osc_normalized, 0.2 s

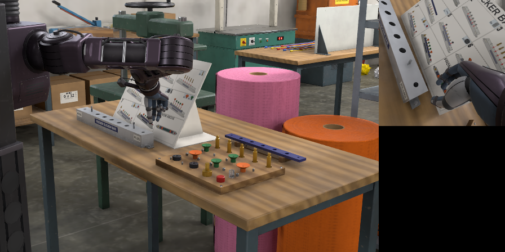R 406 -235 94, 0 1 -100, 99 15 0, 23, tips 13 21 105, 20 57 105, 5 57 106, -8 34 56, -18 33 50. Base. Camera -1039 -1154 550, 85 46 -27, 48 -88 0

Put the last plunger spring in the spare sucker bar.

[-0.122, -0.284, -0.009, -0.007, -0.007, 0.091, 0.42, 0.000, 0.000, 0.000, 0.000, 0.000, 0.000, 0.000, 0.000, 0.000, 0.000, 0.000, 0.000, 0.000, 0.000, 0.000, 0.000, 0.000, 0.000]
